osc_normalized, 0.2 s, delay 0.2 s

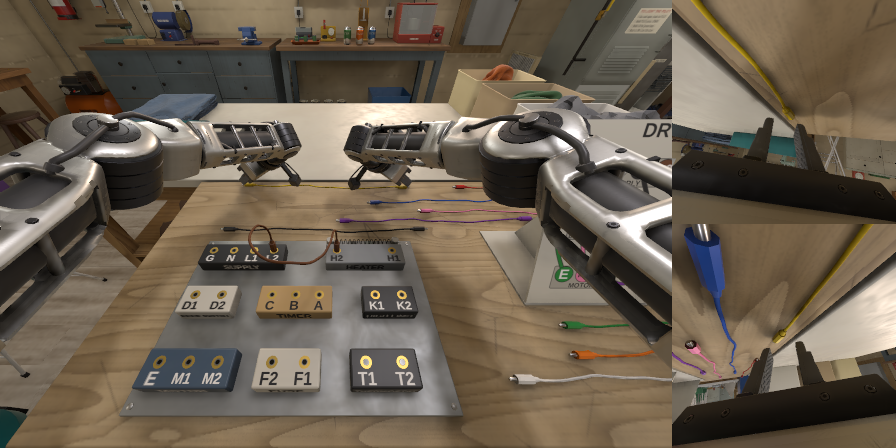R 655 -183 835, 40 -63 -67, 84 54 -1, 32. L 665 246 834, 37 64 -67, -86 50 0, 30. Base. Head 0 45. Camera 121 0 1187, 71 0 -71, 0 -100 0

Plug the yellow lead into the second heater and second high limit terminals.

[0.000, 0.000, -0.026, 0.000, 0.000, 0.000, 0.41, -0.001, 0.000, -0.027, 0.000, 0.000, 0.000, 0.46, 0.000, 0.000, 0.000, 0.000, 0.000]
